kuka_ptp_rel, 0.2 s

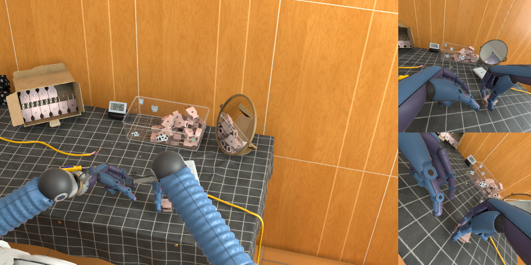R joints 41 48 -39 115 43 -74 33, 692 -260 635, -6 4 -100, 97 25 -5, 11, tips 16 21 145, 15 58 142, 6 37 68, -9 36 58. L joints 35 13 -47 111 9 -59 91, 680 -185 672, 16 -81 -57, -98 -21 4, 19, tips 16 -16 145, 15 -67 142, 6 -34 79, -9 -32 70. Torso joints 218. Camera -521 -616 1936, 76 15 -64, 22 -97 3

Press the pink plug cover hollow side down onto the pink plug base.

R: PTP_REL {A1 0.01, A2 -0.04, A3 -0.10, A4 -0.11, A5 0.02, A6 -0.14, A7 -0.06}
R: GRIP(0.2)
L: GRIP(19.9)
